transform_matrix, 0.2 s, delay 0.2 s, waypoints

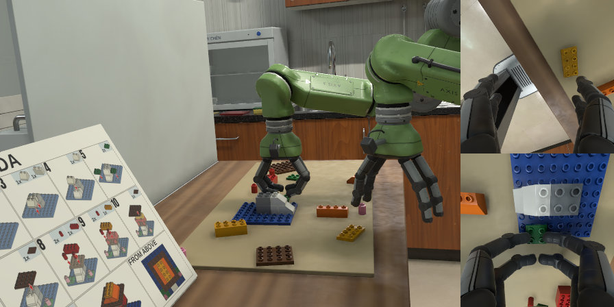R 513 -51 32, 0 0 -100, 100 10 0, 16, tips 18 -17 131, 18 16 131, -18 9 129, -18 -9 129. L 265 116 73, 0 0 -100, 87 -50 0, 126, tips 19 71 147, 18 -72 148, -18 -71 148, -18 71 147. Base. Camera 234 1015 366, 35 -92 -20, -94 -34 -8
right matrix: -0.096 0.995 0.000 0.513 0.995 0.096 0.000 -0.051 0.000 0.000 -1.000 0.032; gripper: 0.016; thumb: 0.018 -0.017 0.131; index: 0.018 0.016 0.131; middle: -0.018 0.009 0.129; ring: -0.018 -0.009 0.129
left matrix: 0.501 0.865 -0.001 0.265 0.865 -0.501 -0.001 0.116 -0.002 0.000 -1.000 0.073; gripper: 0.126; thumb: 0.019 0.071 0.147; index: 0.018 -0.072 0.148; middle: -0.018 -0.071 0.148; ring: -0.018 0.071 0.147
base: 0.000 0.000 0.000

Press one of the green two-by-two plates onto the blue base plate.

right matrix: -0.097 0.995 0.000 0.513 0.995 0.097 0.004 -0.051 0.004 0.000 -1.000 0.031; gripper: 0.002; thumb: 0.018 -0.013 0.129; index: 0.018 0.010 0.129
left matrix: 0.507 0.862 0.003 0.264 0.862 -0.507 -0.003 0.117 -0.001 0.004 -1.000 0.074; thumb: 0.018 0.070 0.147; index: 0.018 -0.072 0.147; middle: -0.018 -0.072 0.147; ring: -0.018 0.072 0.146
